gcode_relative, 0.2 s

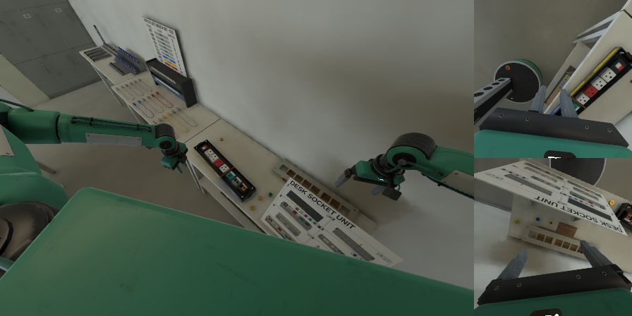R 448 -334 343, -1 0 -100, 0 100 0, 110. L 428 354 235, 0 0 -100, 99 -13 0, 29. Base. Head 14 55. Camera 122 14 857, 55 14 -82, 24 -97 0

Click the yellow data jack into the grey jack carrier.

T1 G91 G1 X0.0 Y-0.4 Z-0.1 A0.1 B0.0 C0.0 S110.0
T2 G91 G1 X0.0 Y-0.3 Z0.1
M100 (base) -3.0 -13.6 2.1
